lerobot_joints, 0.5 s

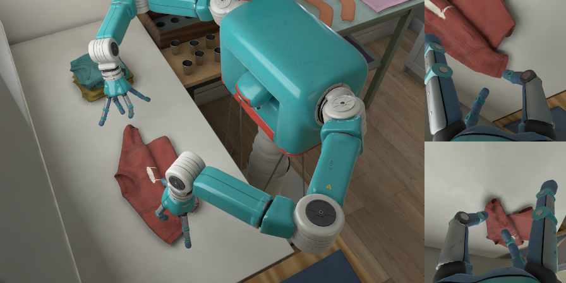R joints 68 67 -61 105 102 -71 -53, 465 -220 862, 0 39 -92, -22 90 38, 36, tips 0 -25 123, 90 0 114, 0 25 123, -90 0 114. L joints 82 59 -70 103 -91 80 -125, 499 197 885, 14 -12 -98, -98 12 -15, 37, tips 0 25 123, 97 0 108, 0 -25 123, -92 0 112. Torso joints 351. Base. Camera 662 646 1799, -32 -52 -79, -86 51 1
{"right_j1.pos": 68.2, "right_j2.pos": 67.1, "right_j3.pos": -61.2, "right_j4.pos": 105.1, "right_j5.pos": 101.9, "right_j6.pos": -71.1, "right_j7.pos": -53.2, "right_grip.pos": 29, "right_thumb_x.pos": 0.0, "right_thumb_y.pos": -25.1, "right_thumb_z.pos": 123.3, "right_index_x.pos": 89.9, "right_index_y.pos": 0.0, "right_index_z.pos": 113.9, "right_middle_x.pos": 0.0, "right_middle_y.pos": 24.6, "right_middle_z.pos": 123.0, "right_ring_x.pos": -89.9, "right_ring_y.pos": 0.0, "right_ring_z.pos": 113.9, "left_j1.pos": 82.1, "left_j2.pos": 58.6, "left_j3.pos": -69.6, "left_j4.pos": 103.4, "left_j5.pos": -91.2, "left_j6.pos": 79.6, "left_j7.pos": -125.2, "left_grip.pos": 29, "left_thumb_x.pos": 0.0, "left_thumb_y.pos": 25.1, "left_thumb_z.pos": 123.0, "left_index_x.pos": 96.5, "left_index_y.pos": 0.0, "left_index_z.pos": 108.3, "left_middle_x.pos": 0.0, "left_middle_y.pos": -25.1, "left_middle_z.pos": 122.7, "left_ring_x.pos": -92.0, "left_ring_y.pos": 0.0, "left_ring_z.pos": 112.2, "t1.pos": 351.3, "forward.pos": 0.0, "left.pos": 0.0, "turn_left.pos": 0.0}

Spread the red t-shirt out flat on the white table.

{"right_j1.pos": 73.8, "right_j2.pos": 62.6, "right_j3.pos": -64.4, "right_j4.pos": 101.1, "right_j5.pos": 101.1, "right_j6.pos": -77.2, "right_j7.pos": -61.6, "right_grip.pos": 29, "right_thumb_x.pos": 0.0, "right_thumb_y.pos": -25.1, "right_thumb_z.pos": 123.4, "right_index_x.pos": 93.5, "right_index_y.pos": 0.0, "right_index_z.pos": 110.5, "right_middle_x.pos": 0.0, "right_middle_y.pos": 24.7, "right_middle_z.pos": 123.2, "right_ring_x.pos": -95.3, "right_ring_y.pos": 0.0, "right_ring_z.pos": 109.1, "left_j1.pos": 87.0, "left_j2.pos": 51.5, "left_j3.pos": -71.6, "left_j4.pos": 93.6, "left_j5.pos": -88.6, "left_j6.pos": 87.1, "left_j7.pos": -81.1, "left_grip.pos": 29, "left_thumb_x.pos": 0.0, "left_thumb_y.pos": 25.4, "left_thumb_z.pos": 123.0, "left_index_x.pos": 96.4, "left_index_y.pos": 0.0, "left_index_z.pos": 108.4, "left_middle_x.pos": 0.0, "left_middle_y.pos": -25.8, "left_middle_z.pos": 122.5, "left_ring_x.pos": -95.9, "left_ring_y.pos": 0.0, "left_ring_z.pos": 108.3, "t1.pos": 350.9, "forward.pos": 0.0, "left.pos": 0.0, "turn_left.pos": 0.0}
